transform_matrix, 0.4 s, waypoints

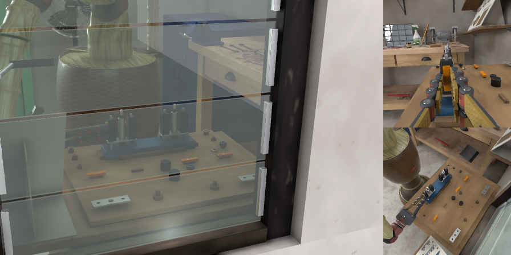R 467 -178 93, 5 100 1, 100 -5 0, 12. Base. Camera 1772 -566 596, -83 43 -34, 45 89 2
matrix: 0.003 0.999 0.046 0.467 -0.008 -0.046 0.999 -0.178 1.000 -0.003 0.007 0.093; gripper: 0.012
base: 0.000 0.000 0.000

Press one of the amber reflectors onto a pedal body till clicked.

matrix: -0.004 0.999 0.046 0.468 -0.006 -0.046 0.999 -0.177 1.000 0.003 0.006 0.093; gripper: 0.022
